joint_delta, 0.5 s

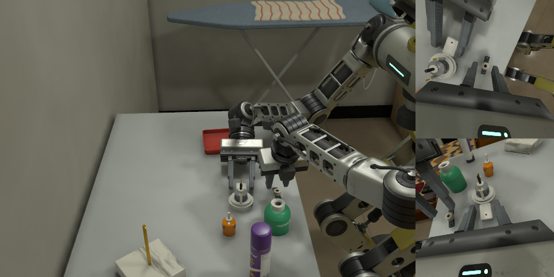R joints 31 7 -28 86 -112 69 -51, 498 56 26, 16 87 -47, 98 -18 0, 40. L joints 82 43 -89 110 90 -70 158, 412 85 46, 2 -33 -94, -100 -4 0, 32. Torso joints 227. Base. Camera 662 963 769, -8 -83 -55, -99 11 -3

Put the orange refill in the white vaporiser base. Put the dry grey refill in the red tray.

R636477410554330645802508 L535534545383539458516519 B500500500
